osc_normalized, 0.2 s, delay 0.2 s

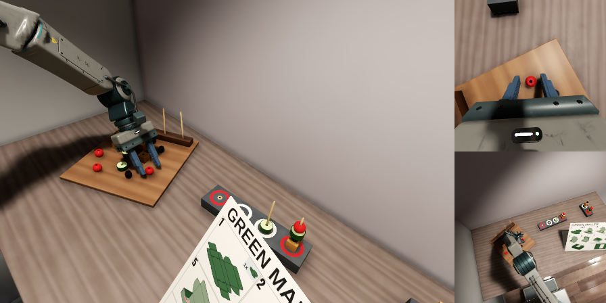R 644 48 42, 4 -50 -87, -100 -8 0, 43. Base. Camera 363 -480 547, 61 51 -61, 68 -72 8

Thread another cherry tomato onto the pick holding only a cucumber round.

[0.001, -0.005, -0.003, 0.000, 0.000, 0.000, 0.22, 0.000, 0.000, 0.000]
